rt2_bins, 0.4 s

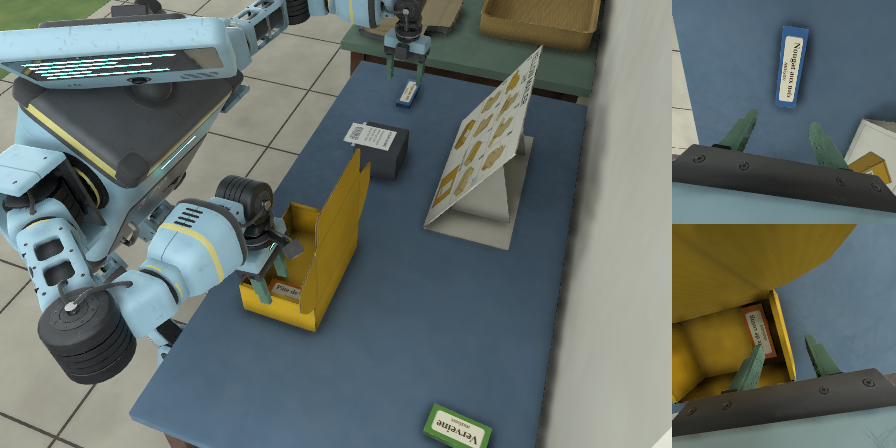R 434 -123 898, 16 1 -99, 5 -100 0, 57. L 397 651 876, 1 1 -100, 100 -2 1, 72. Base. Camera 822 -661 1755, -30 62 -73, 90 43 -1

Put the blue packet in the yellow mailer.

0 131 61 142 128 130 120 122 130 171 108 126 130 147 89 128 128 128
